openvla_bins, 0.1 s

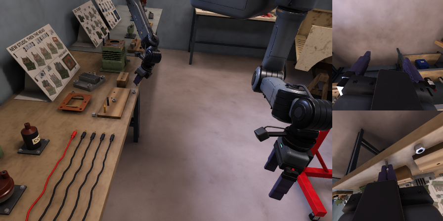R -170 -170 1358, -49 54 68, -51 45 -73, 7. L 285 184 622, -19 84 50, -25 45 -86, 94. Base. Camera 673, 8 -82 -57

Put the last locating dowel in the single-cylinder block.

128 125 126 128 128 128 0 128 128 128 128 128 128 255 128 128 128
